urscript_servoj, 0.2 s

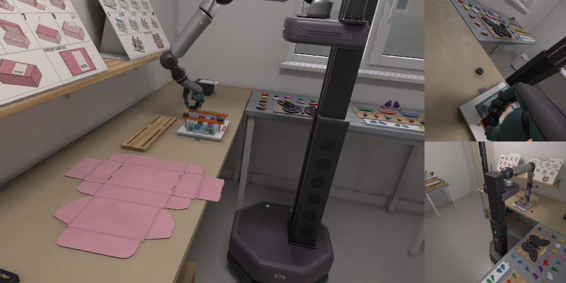R joints 5 95 23 53 140 -75 0, 507 5 865, -1 0 -100, -89 -45 0, 20, tips 14 27 124, 24 62 126, 6 62 126, -10 43 56, -22 42 51. Torso joints 966. Base. Camera 188 1274 1294, 15 -90 -42, -98 -20 7
servoj([0.0792, 1.6635, 0.4056, 0.9273, 2.4517, -1.3128, -0.0073])
rq_move(202)
set_thumb([0.014, 0.027, 0.124])
set_index([0.024, 0.062, 0.126])
set_middle([0.006, 0.062, 0.126])
set_ring([-0.010, 0.043, 0.056])
set_little([-0.022, 0.042, 0.051])
set_torso([0.966])
set_base([0.000, 0.000, 0.0000])

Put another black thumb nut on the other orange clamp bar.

servoj([0.0513, 1.6362, 0.3837, 0.9937, 2.3698, -1.2618, -0.0733])
rq_move(186)
set_thumb([0.014, 0.023, 0.124])
set_index([0.024, 0.066, 0.126])
set_middle([0.006, 0.066, 0.126])
set_little([-0.021, 0.042, 0.051])
set_base([0.000, 0.000, -0.0003])
